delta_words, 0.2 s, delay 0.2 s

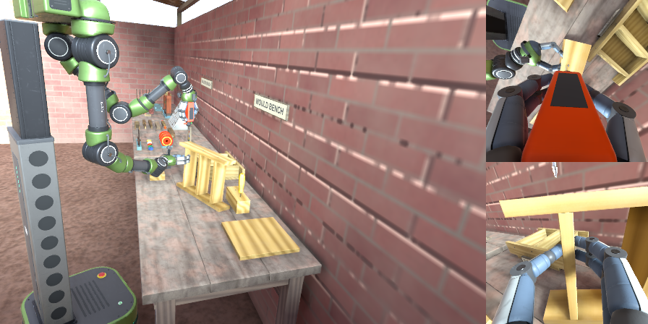R -277 545 1650, 70 2 71, 71 -1 -70, 11, tips 0 -12 144, 12 17 146, -12 16 146. L -269 325 1664, 0 100 0, 64 0 77, 35, tips 0 26 144, 12 -27 146, -12 -26 146. Base. Camera 745, 3 31 95, 100 -8 0

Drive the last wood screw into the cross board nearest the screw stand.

R right 1 up 2 tipaway 0 close 11t500532480i500477490m500478490 L up 2 tipaway 0 close 15t500468486i500527491m500527491
